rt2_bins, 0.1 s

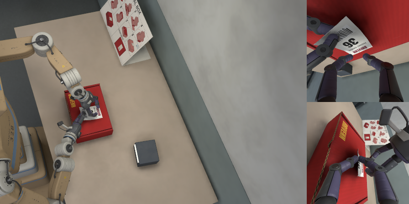R 426 9 125, 55 76 -35, 54 -1 84, 0, tips 0 -6 146, 0 7 146. L 504 12 128, 40 -24 -89, 52 85 0, 24, tips 0 21 146, 0 -20 146. Base. Camera 284 -568 1760, 29 30 -91, 93 -33 19

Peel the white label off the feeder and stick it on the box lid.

0 128 128 128 128 128 128 254 128 128 128 128 128 128 128 128 124 128 128 128 205 128 128 128 128 128 128 128 128 128
